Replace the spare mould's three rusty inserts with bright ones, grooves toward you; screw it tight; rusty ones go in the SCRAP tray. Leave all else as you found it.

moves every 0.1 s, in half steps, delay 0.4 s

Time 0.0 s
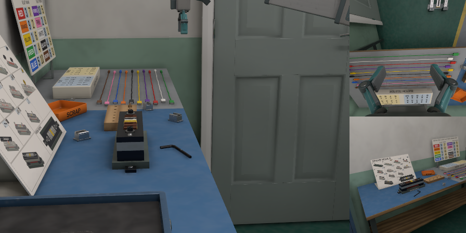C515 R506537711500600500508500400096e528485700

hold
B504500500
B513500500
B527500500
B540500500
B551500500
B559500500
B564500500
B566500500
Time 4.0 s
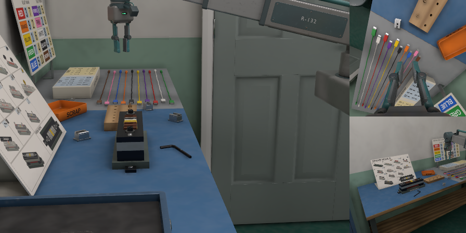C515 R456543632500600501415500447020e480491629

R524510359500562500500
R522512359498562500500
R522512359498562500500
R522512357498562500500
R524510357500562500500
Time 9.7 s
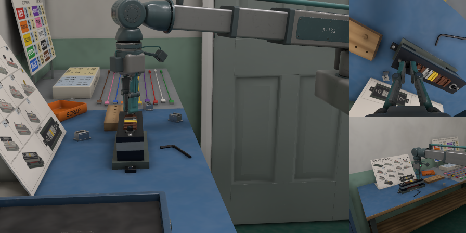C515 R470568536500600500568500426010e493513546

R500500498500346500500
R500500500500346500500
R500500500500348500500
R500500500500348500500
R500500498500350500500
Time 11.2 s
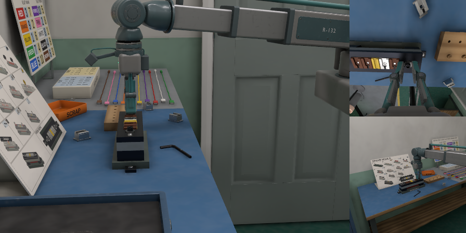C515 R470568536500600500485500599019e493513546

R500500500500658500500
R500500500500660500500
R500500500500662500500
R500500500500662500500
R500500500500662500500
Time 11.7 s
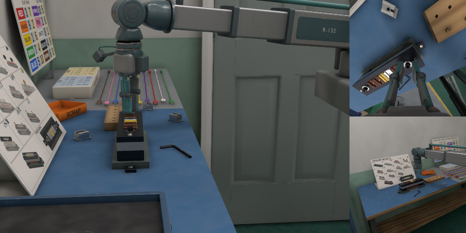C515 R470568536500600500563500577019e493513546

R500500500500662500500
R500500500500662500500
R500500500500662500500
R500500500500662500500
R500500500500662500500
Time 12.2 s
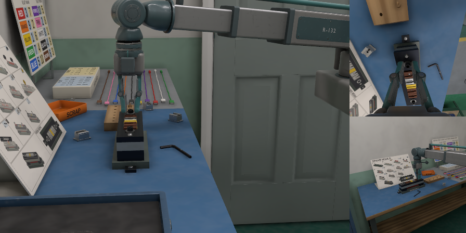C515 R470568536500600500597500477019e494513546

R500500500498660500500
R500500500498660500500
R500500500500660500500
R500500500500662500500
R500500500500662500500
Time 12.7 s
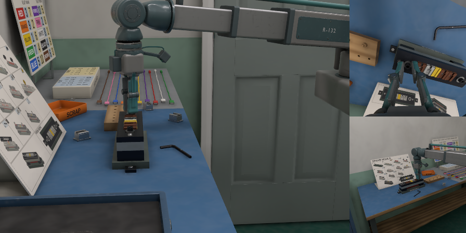C515 R470568536500600500522500402019e493513546

R500500500500662500500
R500500500500662500500
R500500500500662500500
R500500500500662500500
R500500500500654500500
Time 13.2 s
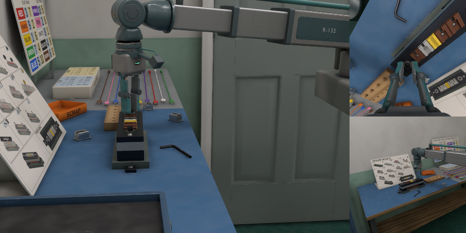C515 R470568536500600500430500429019e493513546

R500500500500612500500
R500500500500564500481
hold
hold
hold
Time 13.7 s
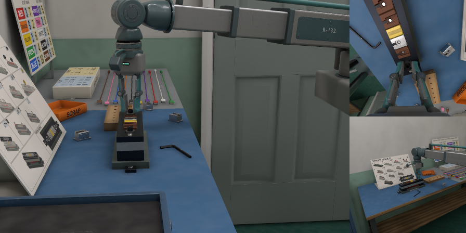C515 R470568536500600500405500530019e493513546

hold
hold
hold
hold
R500500500500454500500
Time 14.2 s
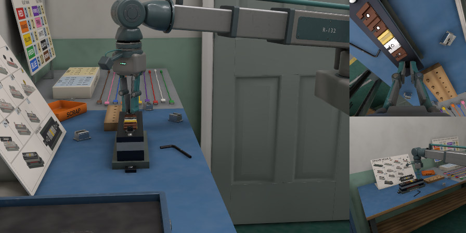C515 R470568536500600500412500547011e493513546

R500500500500406500500
R500500500500366500500
R500500500500352500500
R500500500500350500500
R500500500500348500500
R500500500500348500500
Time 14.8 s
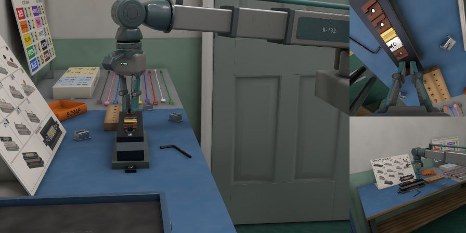C515 R470568536500600500404500529010e493513546

R500500500500348500500
R500500500500348500500
R500500500500348500500
R500500500500346500500
R500500500500346500500
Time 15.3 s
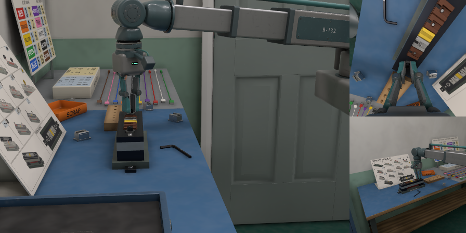C515 R470568536500600500433500426010e493513546

R500500500500348500500
R500500500500348500500
R500500500500348500500
R500500500500348500500
R500500500500348500500
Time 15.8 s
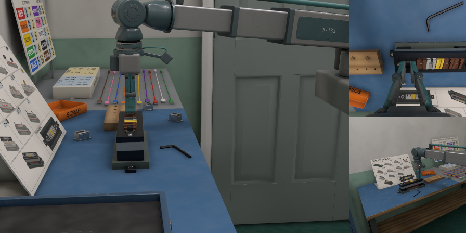C515 R470568536500600500532500405010e493513546

R500500500500346500500
R500500500500346500500
R500500500500346500500
R500500500500348500500
R500500500500348500500
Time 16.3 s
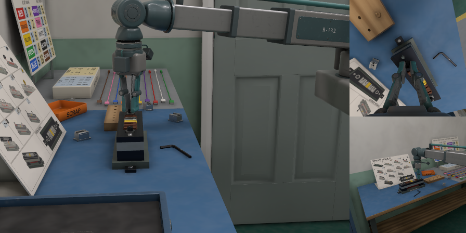C515 R470568536500600500595500470010e493513546

R500500500500348500500
R500500500500350500500
R500500500500362500500
R500500500500380500510
R500500500500418500508
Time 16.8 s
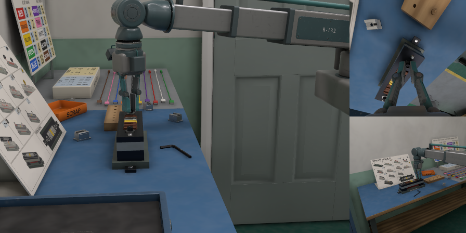C515 R470568536500600500573500568010e493513546

hold
hold
R500500500500504500500
R500500500500548500500
R500500500500598500500
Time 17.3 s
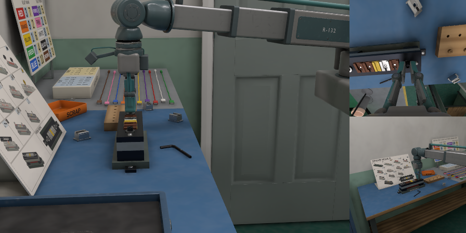C515 R470568536500600500488500599014e493513546

R500500500500636500500
R500500500500654500500
R500500500500658500500
R500500500500660500500
R500500500500662500500
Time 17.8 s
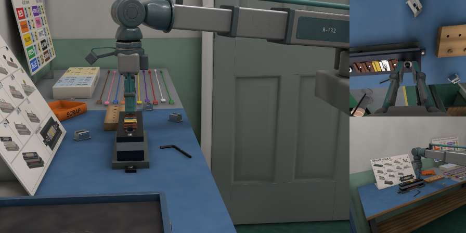C515 R470568536500600500505500600019e493513546

R500500500500662500500
R500500500500662500500
R500500500500662500500
R500500500500662500500
R500500500500662500500
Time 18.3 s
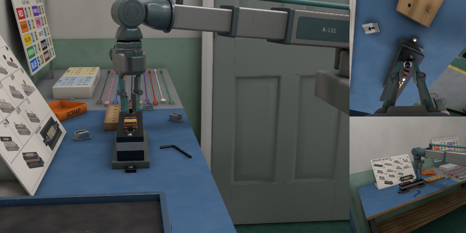C515 R470568536500600500595500532019e493513546

R500500500500662500500
R500500500500662500500
R500500500500660500500
R500500500500660500500
R500500500500660500500
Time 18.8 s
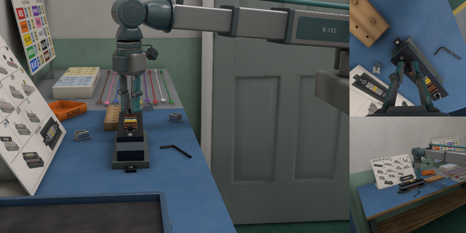C515 R470568536500600500570500429019e494513546

R500500500500662500500
R500500500498662500500
R500500500498662500500
R500500500500662500500
R500500500500662500500
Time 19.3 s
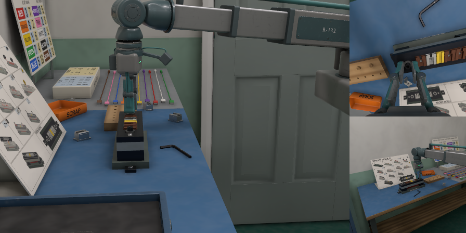C515 R470568536500600500478500402019e494513546

R500500500500662500500
R500500500500654500500
R500500500500612500500
R500500500500564500481
hold
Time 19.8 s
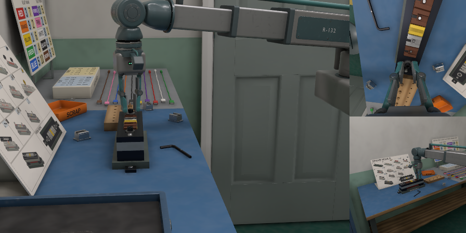C515 R470568536500600500401500488019e493513546

hold
hold
hold
hold
hold
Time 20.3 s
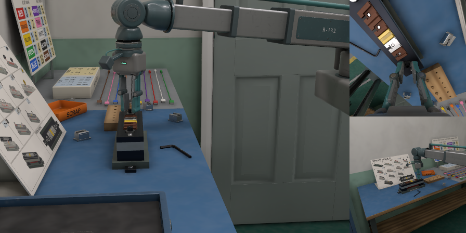C515 R470568536500600500412500547016e493513546

hold
R500500500500452500500
R500500500500406500500
R500500500500368500500
R500500500500354500500
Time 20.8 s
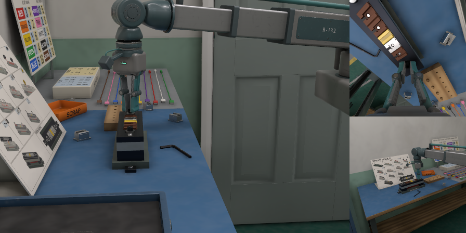C515 R470568536500600500412500547011e493513546

R500500500500350500500
R500500500500348500500
R500500500500348500500
R500500500500346500500
R500500500500346500500
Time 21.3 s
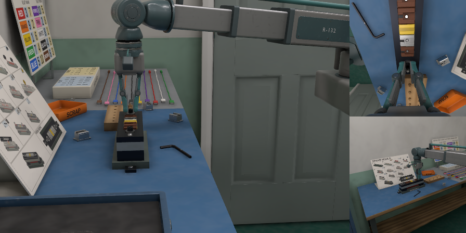C515 R470568536500600500402500480010e493513546

R500500500500346500500
R500500500500348500500
R500500500500348500500
R500500500500348500500
R500500500500348500500
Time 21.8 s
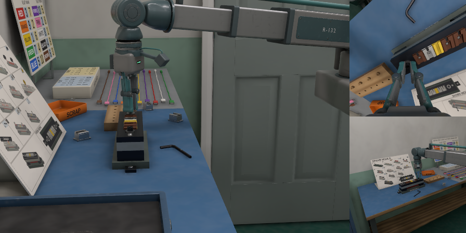C515 R470567536500600500480500402010e493513546

R500500500500348500500
R500500500500348500500
R500500500500346500500
R500500500500346500500
R500500500500346500500
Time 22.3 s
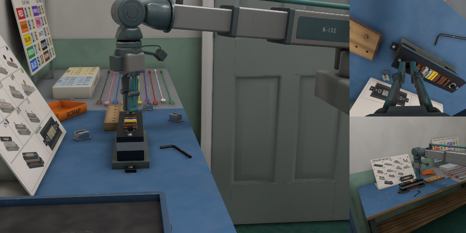C515 R470567536500600500568500426010e493513546

R500500500500348500500
R500500500500348500500
R500500500500348500500
R500500500500348500500
R500500500500350500500
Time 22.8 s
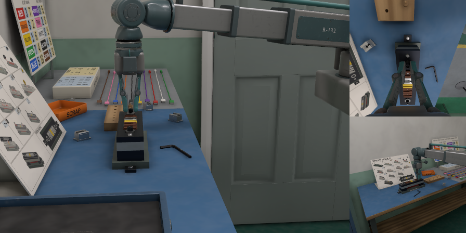C515 R470567536500600500597500523010e493513546

R500500500500362500500
R500500500500380500510
R500500500500418500508
hold
hold
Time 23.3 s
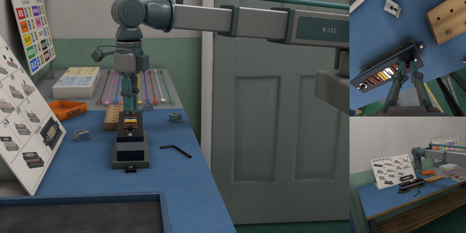C515 R470567536500600500529500596010e493513546

R500500500500504500500
R500500500500548500500
R500500500500598500500
R500500500500636500500
R500500500500654500500
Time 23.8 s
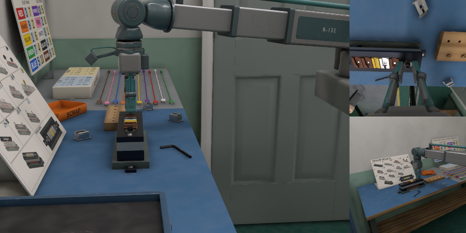C515 R470567536500600500485500599021e493513546

R500500500500658500500
R500500500500660500500
R500500500500662500500
R500500500500662500500
R500500500500662500500
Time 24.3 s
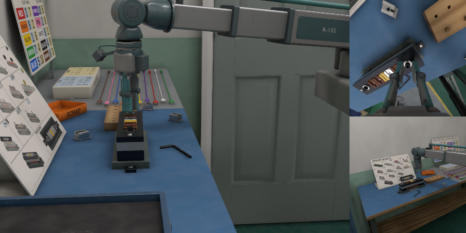C515 R470567536500600500554500584019e493513546

R500500500500662500500
R500500500500662500500
R500500500500662500500
R500500500500662500500
R500500500500662500500
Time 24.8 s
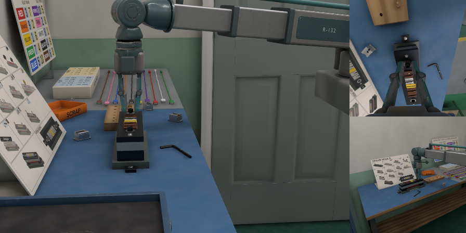C515 R470567536500600500599500488019e493513546

R500500500500660500500
R500500500500660500500
R500500500500660500500
R500500500500662500500
R500500500500662500500
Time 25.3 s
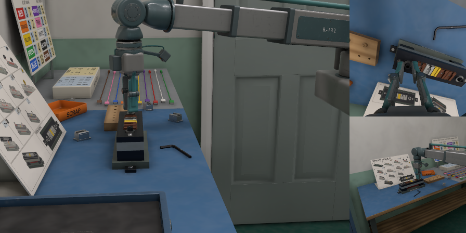C515 R470567536500600500533500405019e493513546

R500500500500662500500
R500500500500662500500
R500500500500662500500
R500500500500662500500
R500500500500654500500
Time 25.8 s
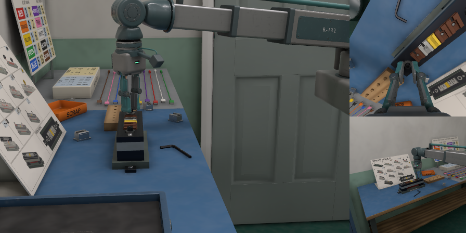C515 R470567536500600500430500429019e493513546

R500500500500612500500
R500500500500564500481
hold
hold
hold
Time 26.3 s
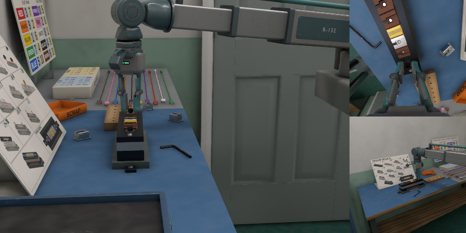C515 R470567536500600500407500537019e493513546

hold
hold
hold
hold
hold
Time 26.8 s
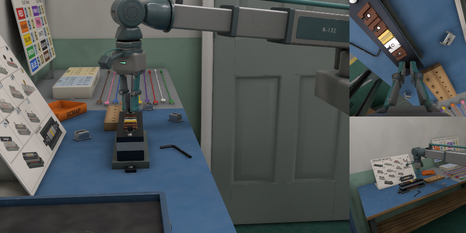C515 R470567536500600500412500547011e493513546

hold
R502500500
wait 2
R502500500500454500500
R502500500500406500500
R502500500500366500500
R502500500500352500500
R502500500500348500500
R502500500500346500500
R502500500500346500500
